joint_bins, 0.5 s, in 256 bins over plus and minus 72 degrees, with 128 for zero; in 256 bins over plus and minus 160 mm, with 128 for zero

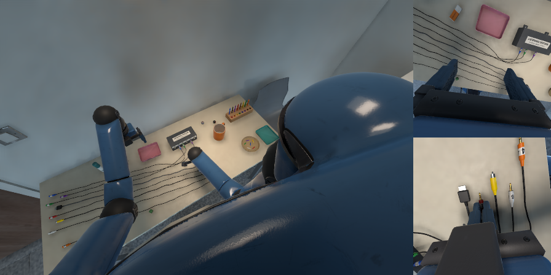R joints -4 -3 82 -11 -84 112, 389 -235 15, -6 -20 -98, -96 27 0, 8. L joints -20 31 85 1 -114 -159, 578 32 288, 4 -4 -100, 0 -100 4, 94. Torso joints 788. Base. Camera 86 -39 940, 44 -30 -85, -57 -82 0

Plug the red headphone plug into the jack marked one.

124 120 149 125 131 112 0 128 128 129 128 128 128 255 128 128 128 128
